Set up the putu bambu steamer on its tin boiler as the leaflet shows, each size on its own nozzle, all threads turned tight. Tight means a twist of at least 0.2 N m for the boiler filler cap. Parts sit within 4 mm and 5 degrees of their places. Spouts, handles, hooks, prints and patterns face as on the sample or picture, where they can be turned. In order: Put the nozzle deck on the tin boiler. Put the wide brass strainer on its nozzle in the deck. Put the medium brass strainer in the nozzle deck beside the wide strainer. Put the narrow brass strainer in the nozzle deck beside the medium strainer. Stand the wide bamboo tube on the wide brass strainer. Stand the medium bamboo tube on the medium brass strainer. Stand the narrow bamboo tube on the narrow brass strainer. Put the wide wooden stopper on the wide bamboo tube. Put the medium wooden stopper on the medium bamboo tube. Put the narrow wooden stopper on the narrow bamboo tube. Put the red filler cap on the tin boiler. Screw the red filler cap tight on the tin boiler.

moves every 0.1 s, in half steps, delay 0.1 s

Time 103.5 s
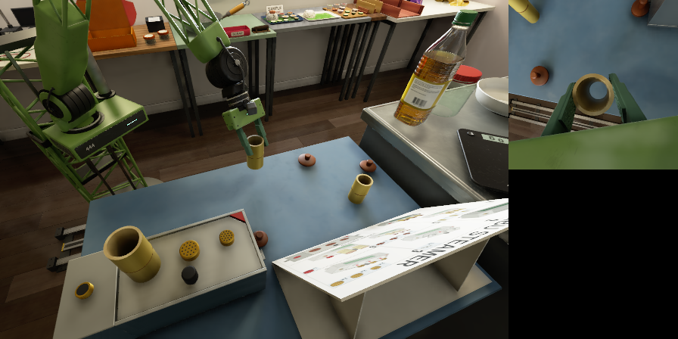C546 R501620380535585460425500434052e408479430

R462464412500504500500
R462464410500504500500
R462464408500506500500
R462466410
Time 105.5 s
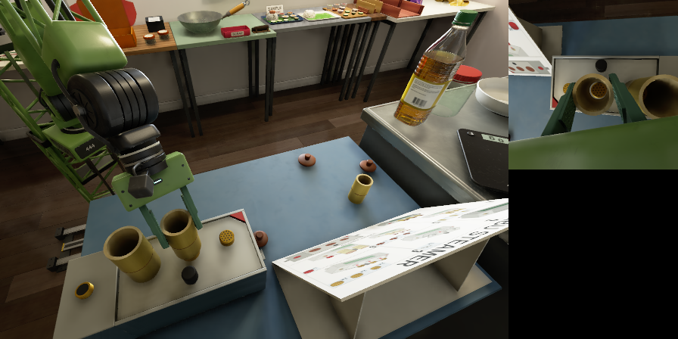C546 R467599299530585457418500443052e381476392

hold
R502508500
R502518500
R500520500
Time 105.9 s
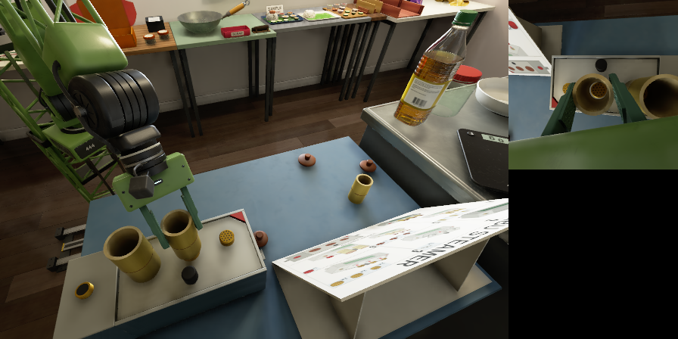C546 R467600299530585457418500443052e382476392

R500518500
R500516500
R500518500
R500514502
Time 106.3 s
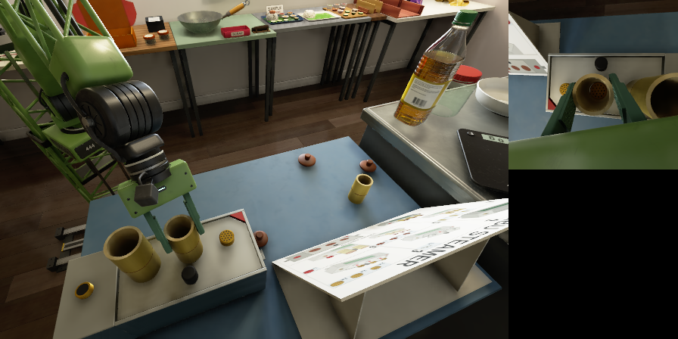C546 R467604299530585457418500443052e383478390

R500510500
hold
hold
R500504500500500500516
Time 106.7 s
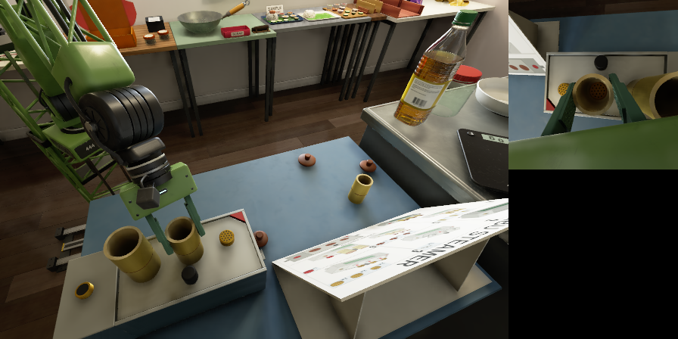C546 R467605299530585457418500443052e384479390

hold
hold
R500500500
R498494502
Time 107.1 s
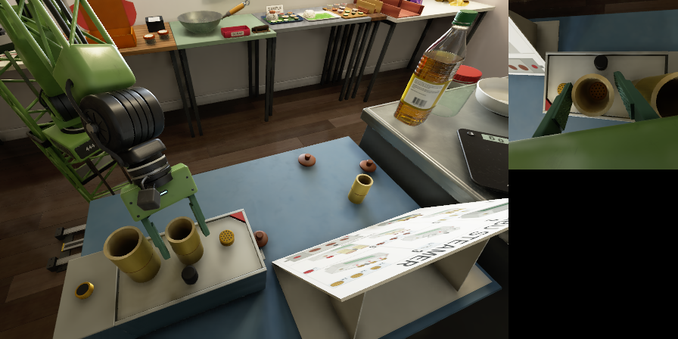C546 R467606299530585457418500443068e384479390

R495474509
R490450515
R488432517
R496434517500498500500
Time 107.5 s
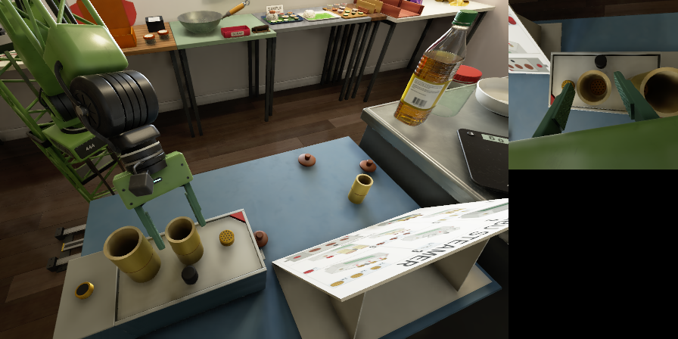C546 R466600301530585456418500443068e381476393

R518452522500494500500
R543472530500494500497
R571494541500492500500
R588508549500490500496
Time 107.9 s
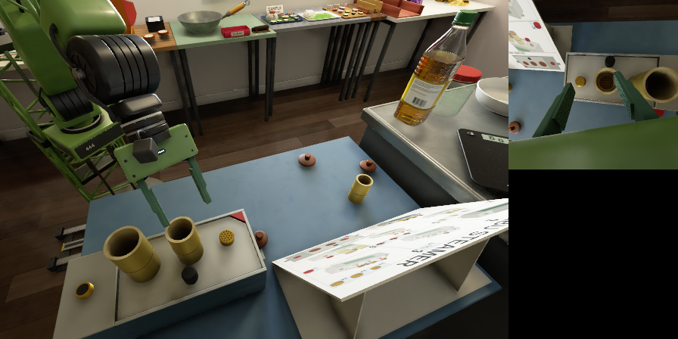C546 R472589307532585458420500440066e379472399

R596516552500488500500
R596520552498488498500
R594522552498488498500
R596524552500486498496
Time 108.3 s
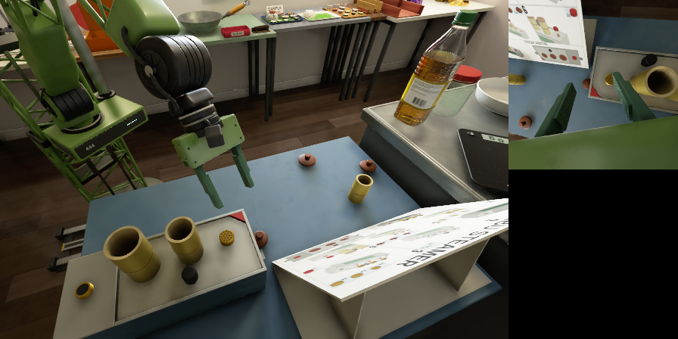C546 R492593319536584460426500433064e390476402

R596526550500484498500
R596526550500486498500
R594526552500486498500
R594528550500484498500
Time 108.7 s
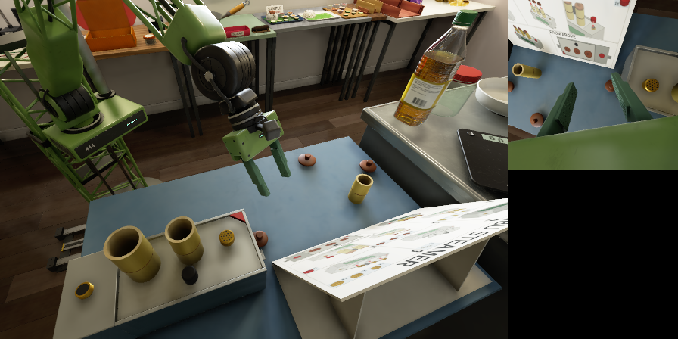C546 R514598330540584464433500426060e403483404

R594528550500484498500
R596528550500486498500
R594528550498486498500
R594528550498486498500
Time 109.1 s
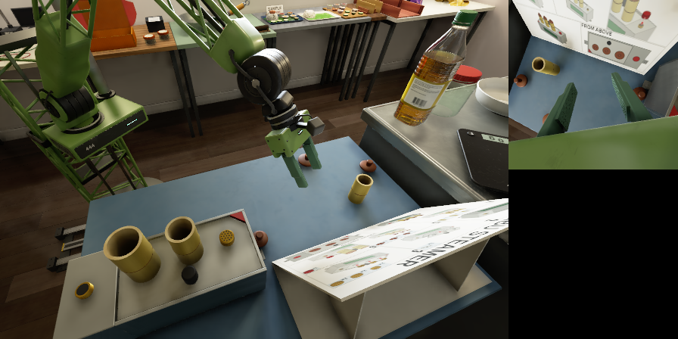C546 R535605341545584468442500419060e416492406

R594528550500486498500
R594530550500488498500
R594530550500488498500
R592528548500488498500
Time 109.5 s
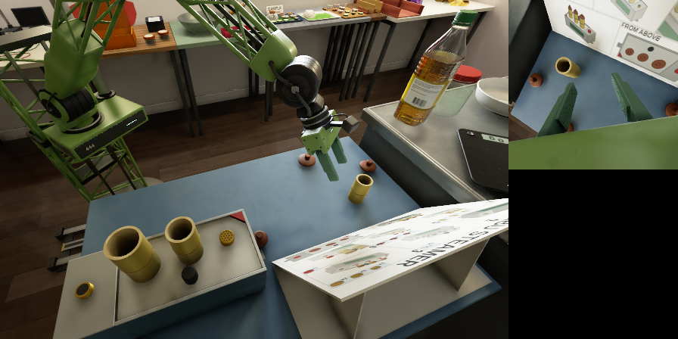C546 R556611352548583472450500413060e429503409

R581528542500492498500
R568526533500494498500
R546530517500494500500
R528534501
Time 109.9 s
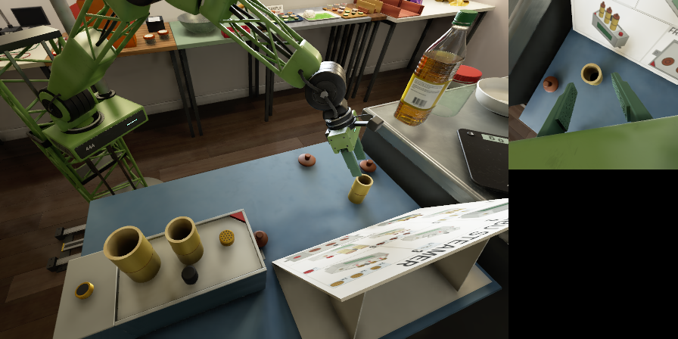C546 R572617361550583475456500410060e441515412

R513522495500498498500
hold
R498498500
hold
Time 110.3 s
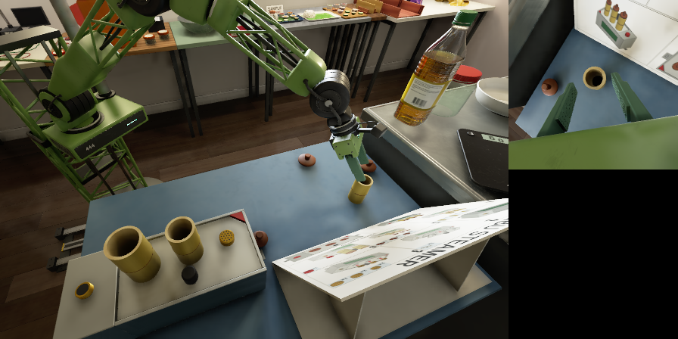C546 R575621360551583476457500410060e445519412

hold
hold
R508518495
R515538490
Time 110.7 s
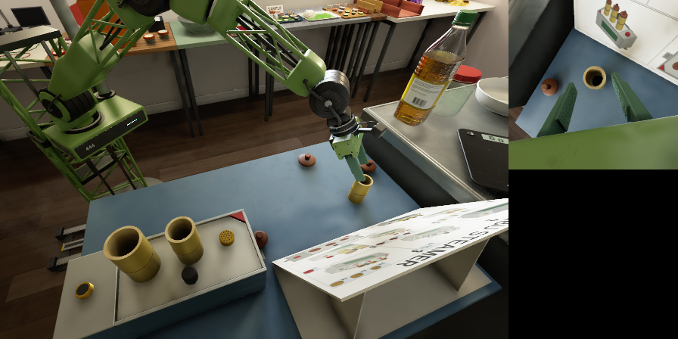C546 R575621360551583476457500410060e445519412

R521548490
R519542490
R517538492
R515534492
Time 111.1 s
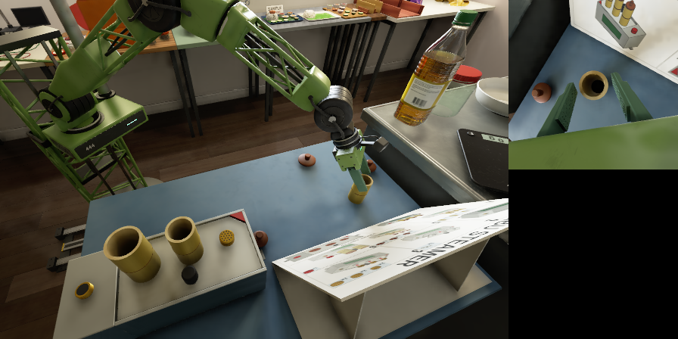C546 R579631358551583476457500410060e449527410

R510522495
R506514497
R504506498
hold
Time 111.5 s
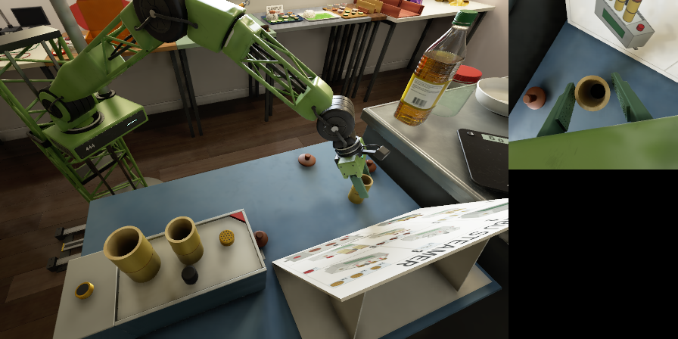C546 R581636357551583476457500410060e452532408

R500500500
R500500500500500500460
R500500500500500500460
R500500500500500500460
R500500500500500500460
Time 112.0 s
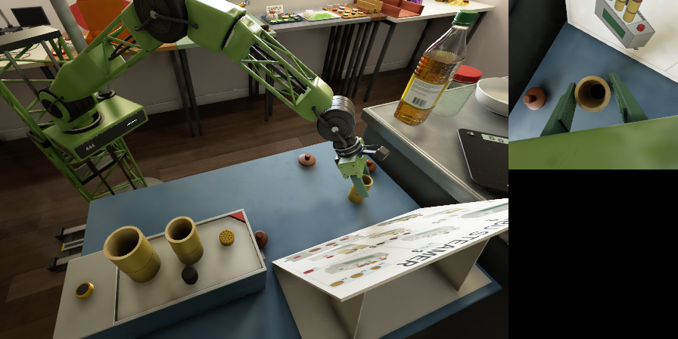C546 R581636357551583476457500410048e452532408

R500500500500500500490
R500500500500500500490
R500500500500500500490
hold
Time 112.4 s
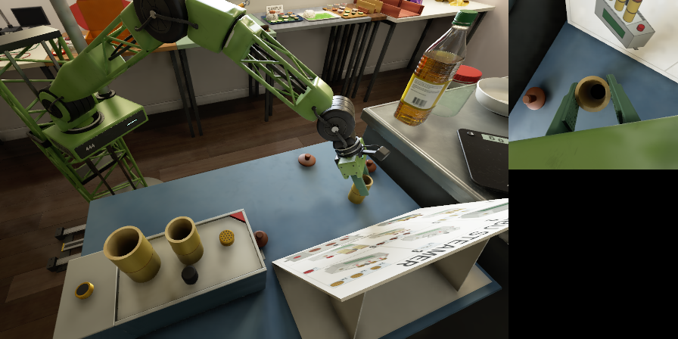C546 R581636357551583476457500410044e452532408

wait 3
R500476500
R498454498500502500500
R485446494500504500500
R472458485500506500500
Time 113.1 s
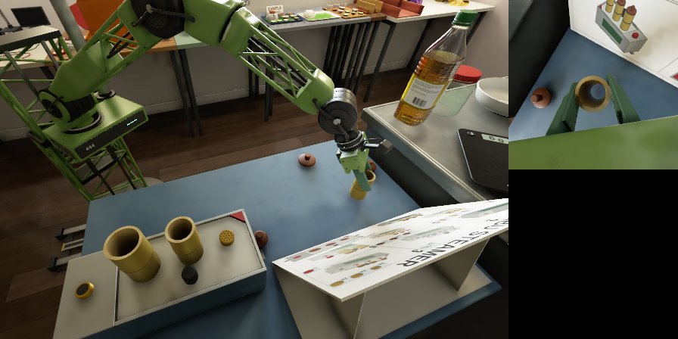C546 R581629357551583475456500410044e451529409

R446462470500510500500
R423464460500514500500
R412466453500516502500
R410470451500516502500
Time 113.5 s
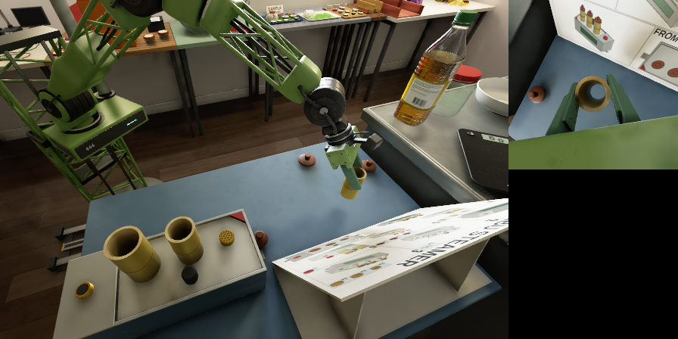C546 R567621349549582471449500414044e442519408

R408472452500518502500
R408472452500520500500
R408474450500520500500
R406476450500520502500
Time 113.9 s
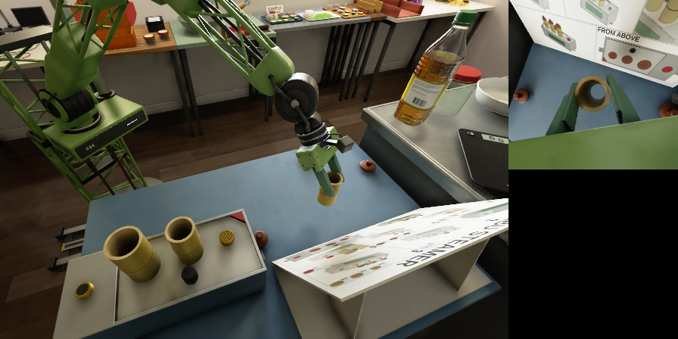C546 R547615339545582465437501422044e430506405

R406474450500522502500
R408474452500522502500
R406476452500520502500
R406476452500520500500
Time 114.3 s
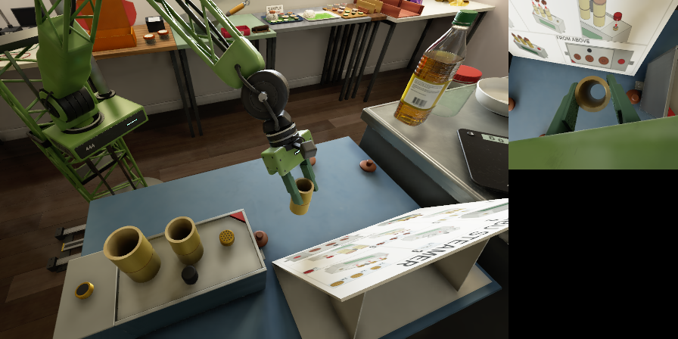C546 R527609328538583458426500433044e419496402

R406476450500520500500
R408476452500518502500
R408476452500518502500
R408476452500518500500
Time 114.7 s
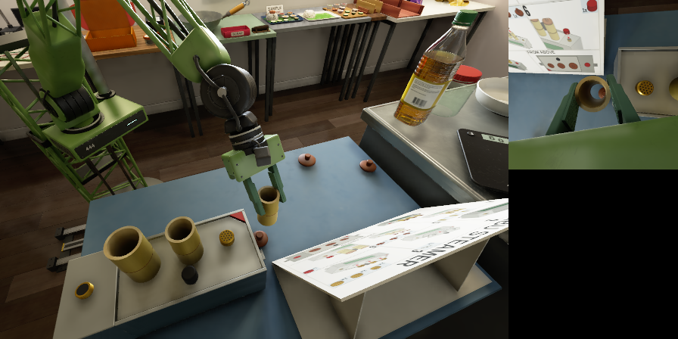C546 R506604317531583454417500444044e407488400

R413476455500514500500
R423484460500512500500
R447500472500508502500
R470512483500506502500
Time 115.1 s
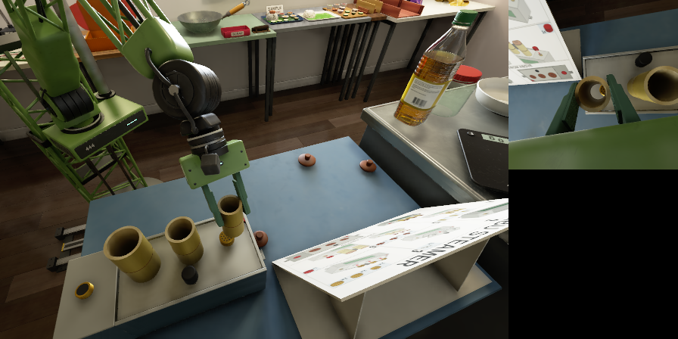C546 R488600308527583451412501453044e396482397

R489512495
hold
R500500500
hold
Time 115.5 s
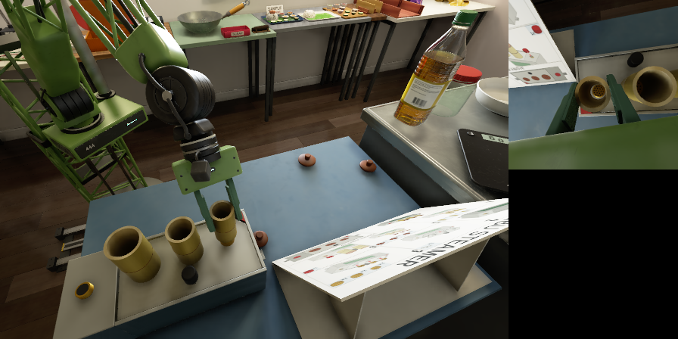C546 R485602307525583450411500455044e395482396

hold
hold
R500510500
R500518500
R500520498
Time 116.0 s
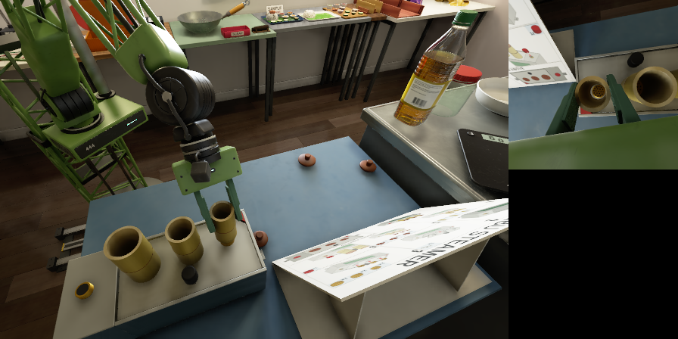C546 R485602306525583450411500455044e395482396

R500516500
R500516500
R500516500
R500514500
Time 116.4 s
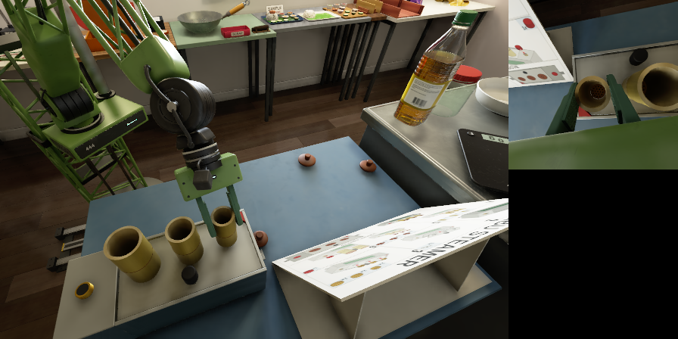C546 R485607306525583450411500455044e397484394

R500510500
hold
hold
hold
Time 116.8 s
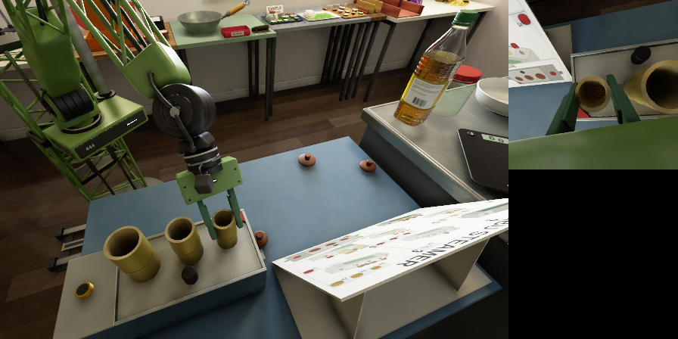C546 R485608306526583450411500455044e398484394

hold
R500502500500500500516
hold
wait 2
R496488504
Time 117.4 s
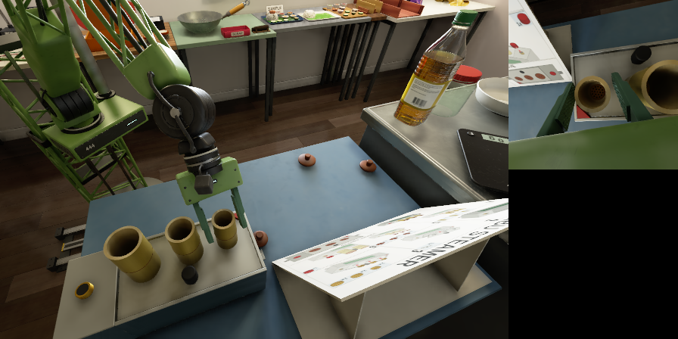C546 R485609306526583450411500455060e398484394

R491466513
R490446521500498500500
R493438525500494500500
R502454534500490500500
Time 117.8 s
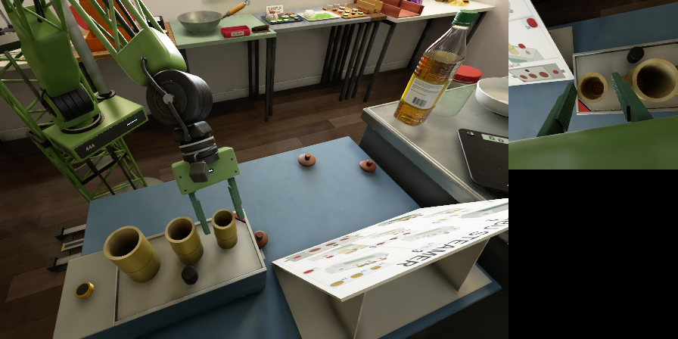C546 R484602309526583450411500454060e394481397

R514478555500486500500
R528504575500482502493
R536518589500476502500
R539528596500472500487
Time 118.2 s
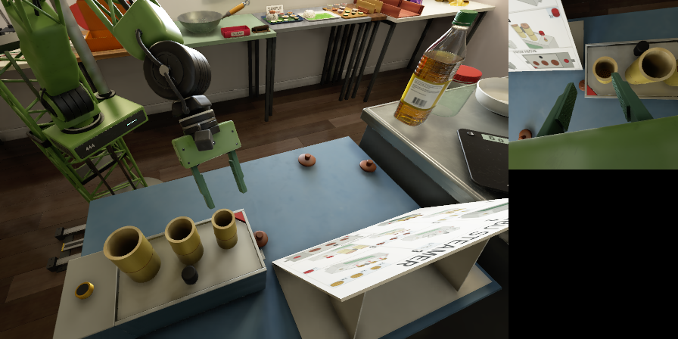C546 R487597320530583453416500445060e391476404

R541534596502468500500
R542538594502466502494
R544538592500466502500
R545534586500468500494
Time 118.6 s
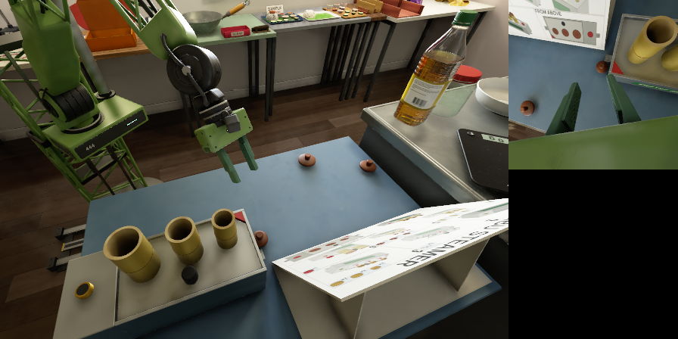C546 R496603341540583462431499427041e395476411

R542530574502472500500
R537524560502474500500
R534522551502478500500
R531520545500480502500
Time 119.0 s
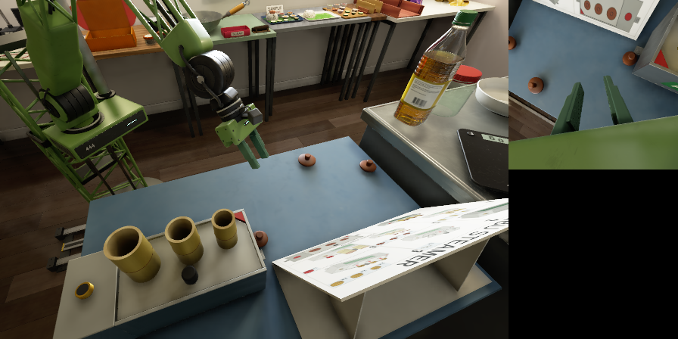C546 R505610358547584471449499414035e400478415

R531518543500480502500
R533516543502482500500
R535518541502482500500
R537520544500480500500
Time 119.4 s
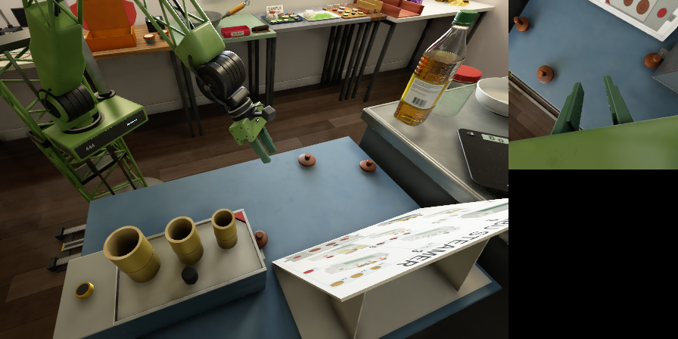C546 R512614367550584479462499408035e405480416

R542522550500478500500
R552526557500474500500
R563530566500472500500
R570532571502470502500
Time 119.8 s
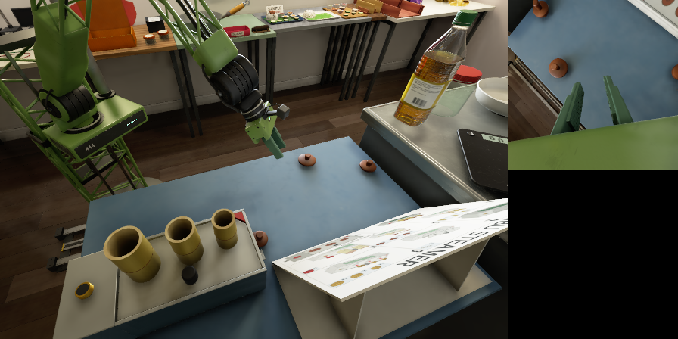C546 R521619378552584487478499402035e412485418

R572534571502470502500
R567534565500474500500
R559530558500480500500
R544530539500484500500
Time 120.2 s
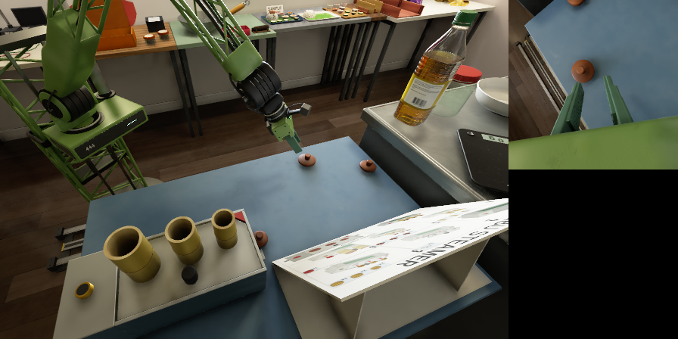C546 R537627393553585499499500400035e424493421

R530536519500490498500
R517530506502494498500
R506514503
R502502500500500500500
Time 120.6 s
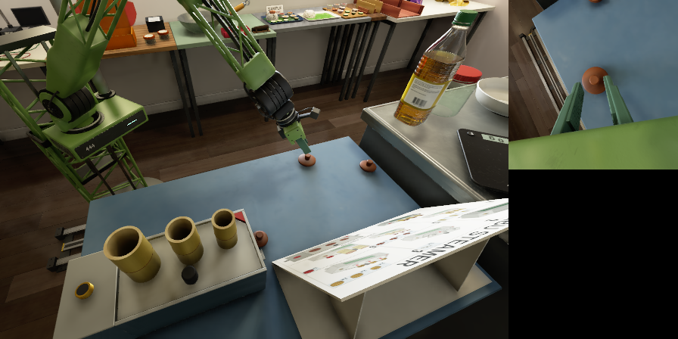C546 R544634399553585504508500400035e431500422

hold
hold
hold
R508518501
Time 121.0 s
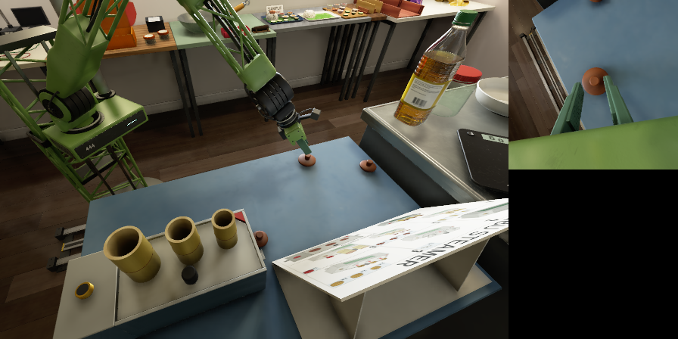C546 R544634399553585504508500400035e431500422

R516536500
R520544500
R516534500
R512526503
